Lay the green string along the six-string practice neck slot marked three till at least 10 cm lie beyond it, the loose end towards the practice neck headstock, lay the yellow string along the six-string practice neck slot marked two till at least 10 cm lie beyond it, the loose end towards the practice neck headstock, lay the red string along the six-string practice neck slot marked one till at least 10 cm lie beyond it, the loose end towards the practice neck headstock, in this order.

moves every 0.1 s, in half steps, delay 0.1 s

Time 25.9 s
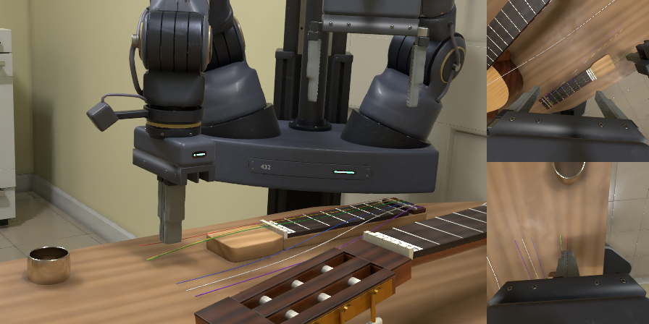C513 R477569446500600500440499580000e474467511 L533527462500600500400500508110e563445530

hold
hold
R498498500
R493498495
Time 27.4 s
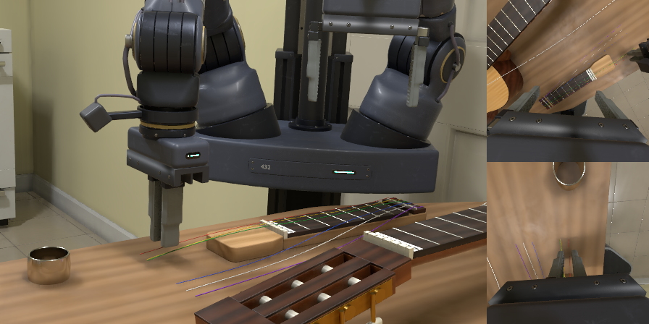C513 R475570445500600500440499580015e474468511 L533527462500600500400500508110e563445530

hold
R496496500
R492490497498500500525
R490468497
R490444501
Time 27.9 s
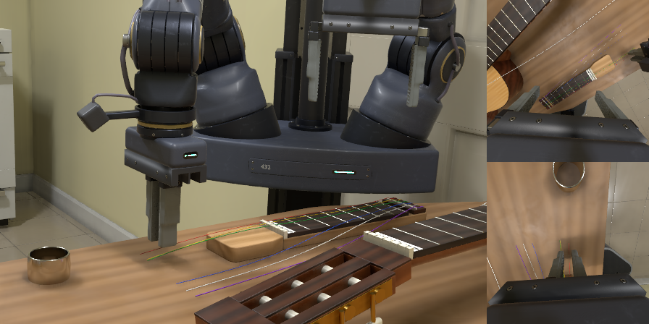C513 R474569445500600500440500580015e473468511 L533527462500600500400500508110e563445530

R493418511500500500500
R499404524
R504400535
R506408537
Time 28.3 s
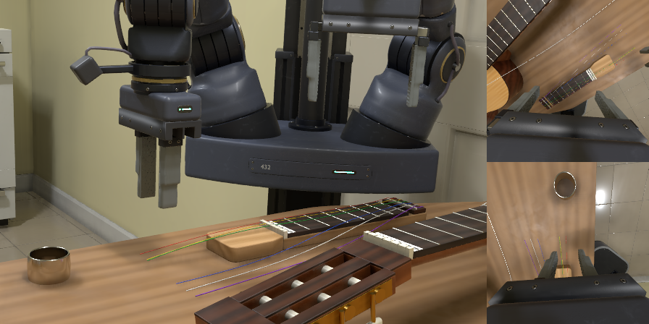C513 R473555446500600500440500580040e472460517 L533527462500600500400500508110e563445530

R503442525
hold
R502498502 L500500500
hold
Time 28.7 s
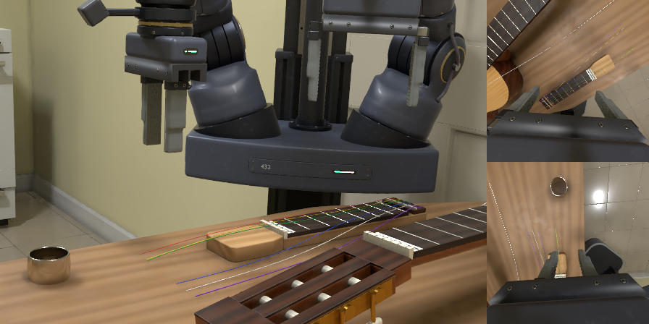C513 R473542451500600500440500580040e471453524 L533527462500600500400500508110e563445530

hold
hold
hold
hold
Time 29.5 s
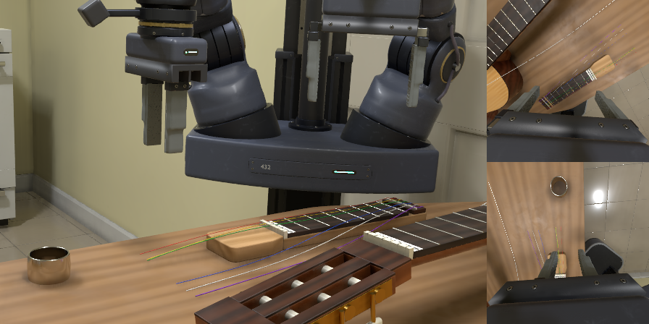C513 R473542451500600500440500580040e471453524 L533527461500600500400500508110e563445530

done
